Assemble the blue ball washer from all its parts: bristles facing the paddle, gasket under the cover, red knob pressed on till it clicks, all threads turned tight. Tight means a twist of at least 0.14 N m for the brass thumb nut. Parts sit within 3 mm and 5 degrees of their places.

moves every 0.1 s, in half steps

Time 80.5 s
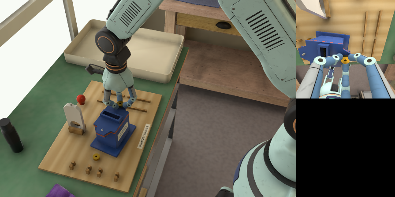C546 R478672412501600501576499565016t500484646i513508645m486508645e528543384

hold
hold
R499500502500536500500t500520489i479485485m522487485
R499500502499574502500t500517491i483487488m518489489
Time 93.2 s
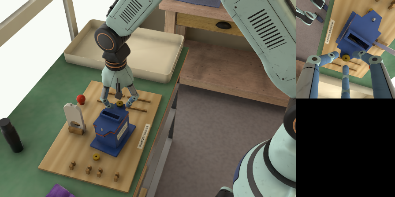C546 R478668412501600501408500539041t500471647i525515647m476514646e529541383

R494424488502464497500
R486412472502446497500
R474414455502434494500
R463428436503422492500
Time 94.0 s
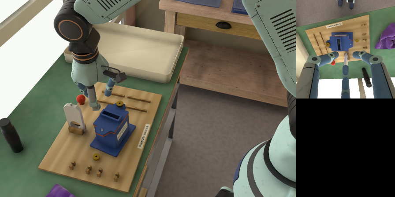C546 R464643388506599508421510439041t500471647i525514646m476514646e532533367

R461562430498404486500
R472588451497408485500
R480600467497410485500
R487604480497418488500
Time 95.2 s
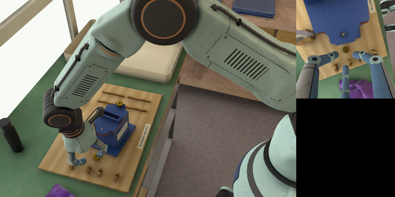C546 R457687375512598515538510408041t500471647i525514646m476514646e506560362

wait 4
Rm509495502
Rm519489491
Rm520489490
Rm519489489
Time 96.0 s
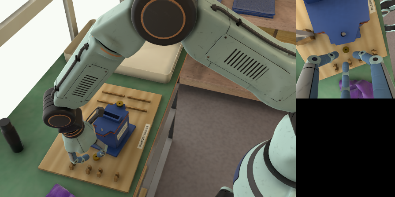C546 R457687375512598515537510408029t500471647i525514646m491505641e506560362

Rm517490486
Rm516491485
Rm513492485
Rm509495487
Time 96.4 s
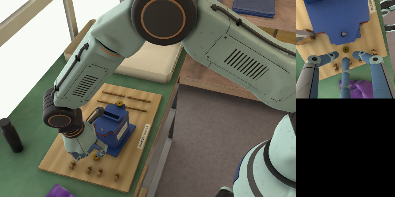C546 R457687375512598515537510408030t500471647i525514646m510494625e506560362

Rm505497489
hold
hold
R502510501t500502499
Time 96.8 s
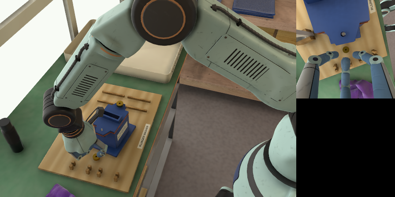C546 R457687375512598515537510408034t500471647i525514646m515491614e506560362

R503520502t500500499
R506532505t500499500
R505538506t500498500
R505534506
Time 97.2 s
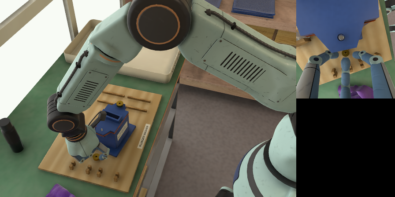C546 R458692375512598515538510408034t500471646i525514646m515491614e504564363

R502524504t500499500
R502512501
hold
hold
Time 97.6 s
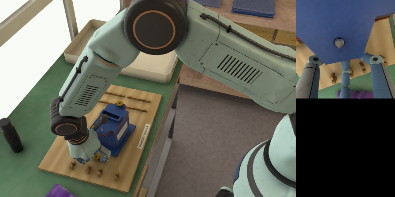C546 R458696376512598515537510408035t500470646i525514646m515491614e503566364

R500500500t500497500i498499501
Rt500501500
Rt500507499
Rt500507499i498499501
Rt500507499
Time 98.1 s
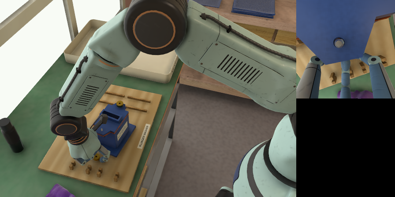C546 R458697376512598515537510408030t500475645i523513648m515491614e503566364

Rt500507498i497498500
Rt500506498i497498499
Rt500504499i496498499
Rt500503499i497498499
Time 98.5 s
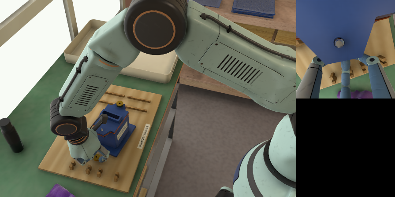C546 R458697376512598515537510408023t500482644i520512647m515491614e503566364

Ri497498500
Rt500502499
Rt500502499i497498500
R500498500t500503499i497497499
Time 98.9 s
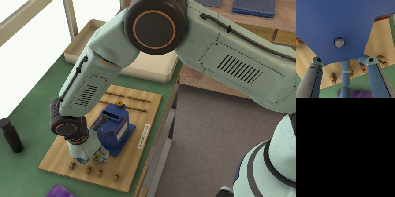C546 R458696376512598515537510408022t500483643i519511648m515491614e503566364

R500486500i496496498
R500466500i496495498
R501436498i497495498
R503412500
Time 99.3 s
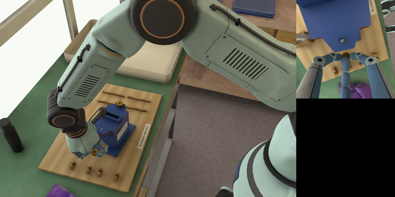C546 R458686376512598516537510408021t500483644i518510647m515491614e506560363

R505400504500492500500
R507402508498480499500
R513422513497454500500
R519448517497428500500
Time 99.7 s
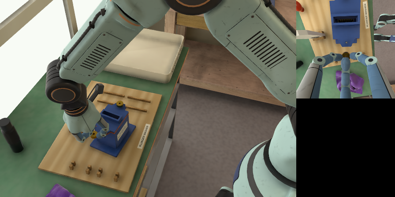C546 R460668378507598517559509420021t500483644i518510647m515491614e517546363

R525464524498416499500
R528478526501416498500
R525498524503428500500
R521516519503442500500
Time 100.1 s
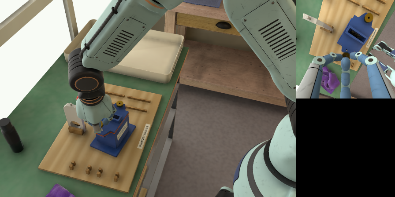C546 R465664383498598519591509461021t500483644i518510647m515491614e525538365

R511524511503464500500
R505522504501484498500
R502514501500496500500
R500504500
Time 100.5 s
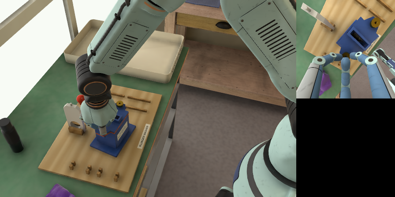C546 R467668384495598519597510477021t500483644i518510647m515491614e524539366

hold
hold
hold
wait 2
R499506502503500502500
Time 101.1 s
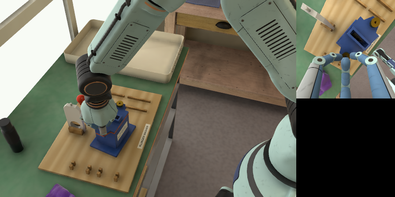C546 R467668384494598519597510477021t500483644i518510647m515491614e524539366

R496510502505500504500
hold
R500502500502500501500
hold
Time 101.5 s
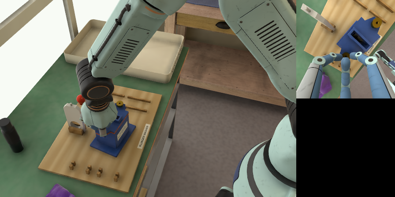C546 R466670385493597521597512477021t500483644i518510647m515491614e523540365

R500502500
R500504500
R500504500
R500506500
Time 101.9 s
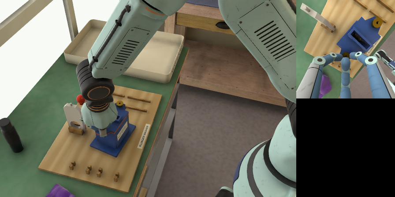C546 R466670385493597521597512477021t500483643i518510647m515491614e523540365

R500508500
Rt500501499i497500499
Ri495500498
hold
Ri495498498
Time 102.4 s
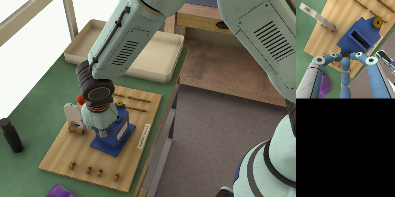C546 R466671385493597522597512477021t500484642i518511647m515491614e523540366

Rt500497500i502502500
Ri502501500
Rt500497500i502500500
Rt500497500i503500499
Rt500497500
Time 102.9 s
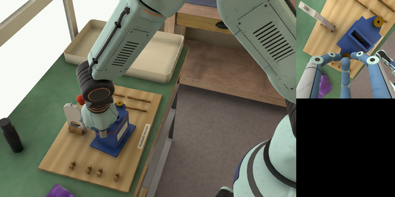C546 R466671385493597521597512477025t500480642i521512646m515491614e523541366

R500500500t500497500i502501500
Rt500497500i503502501
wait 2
Rt500500499
hold
Rt500501499
Rt500501499
R500498500t500502500
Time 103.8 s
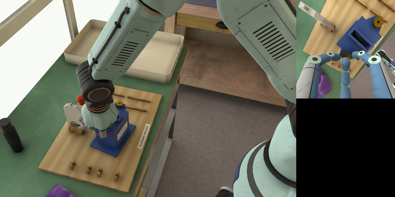C546 R466671385493597521597512477029t500477640i524514647m515491614e523541366

R500490500t500502500
R500480500
R500474500
R500476500
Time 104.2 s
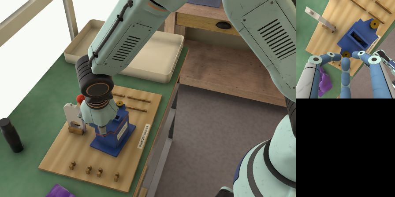C546 R466667385493597521597512477028t500479641i524514647m515491614e525539365

R500486500
hold
hold
R498500503493504500500t500474507i496498500m483510522
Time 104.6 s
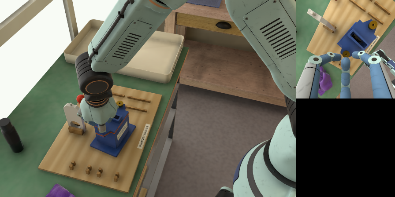C546 R466666385493597521597512477028t500479641i524514647m515491614e526538365

R498500506487510497500t500461506m465520533
R499502512479518494500
R499502512475520493500t500481500
R497500510478518496500t500491499
